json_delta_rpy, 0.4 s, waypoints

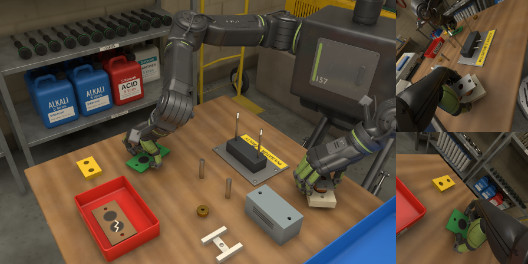R 577 -281 805, 0 1 -100, 3 -100 -1, 32, tips 16 15 109, 16 79 108, 6 44 68, -10 41 60, -22 40 55. L 385 100 832, 0 1 -100, -59 81 1, 50, tips 15 -13 124, 21 -78 125, 4 -78 126, -12 -78 122, -28 -74 109. Base. Camera 1013 278 1416, -61 -52 -60, -65 76 0

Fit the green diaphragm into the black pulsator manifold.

{"right": {"position": {"x": -5.8, "y": 7.7, "z": 34.8}, "rotation": {"roll": 0.0, "pitch": 0.0, "yaw": 2.7}, "grip": 0.18, "thumb": {"thumb_x": 0.0, "thumb_y": 7.9, "thumb_z": -1.1}, "index": {"index_x": 1.0, "index_y": -7.1, "index_z": -2.0}, "middle": {"middle_x": 0.0, "middle_y": 0.0, "middle_z": -2.0}, "ring": {"ring_x": 0.0, "ring_y": 1.1, "ring_z": -1.9}, "little": {"little_x": 0.0, "little_y": 0.0, "little_z": -0.9}}, "left": {"position": {"x": 0.0, "y": 0.0, "z": 1.1}, "grip": 0.37, "thumb": {"thumb_x": 1.1, "thumb_y": -30.1, "thumb_z": -6.1}, "index": {"index_x": -0.3, "index_y": 16.0, "index_z": -3.0}, "middle": {"middle_x": 0.4, "middle_y": 9.0, "middle_z": -2.1}, "ring": {"ring_x": 0.4, "ring_y": 4.6, "ring_z": -0.7}, "little": {"little_x": -0.1, "little_y": 0.2, "little_z": 0.0}}, "base": {"forward": 0.0, "left": 0.1, "turn_left": 0.0}}
